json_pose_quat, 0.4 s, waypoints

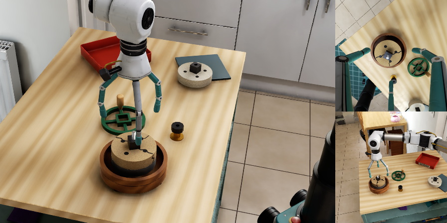R 669 -210 161, 0 0 -100, -36 -93 0, 141, tips 0 -77 200, 66 39 200, -67 39 199. Base. Camera 1166 629 932, -46 -65 -60, -83 55 4
{"arm": {"position": [0.669, -0.210, 0.161], "rotation": [0.000, 0.984, -0.181, 0.002], "gripper": 0.141, "thumb": [0.000, -0.077, 0.200], "index": [0.066, 0.039, 0.200], "middle": [-0.067, 0.039, 0.199]}, "base": [0.000, 0.000, 0.000]}

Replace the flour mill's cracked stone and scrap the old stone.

{"arm": {"position": [0.676, -0.196, 0.142], "rotation": [0.002, 0.984, -0.180, 0.000], "middle": [-0.067, 0.038, 0.200]}, "base": [0.000, 0.001, 0.000]}
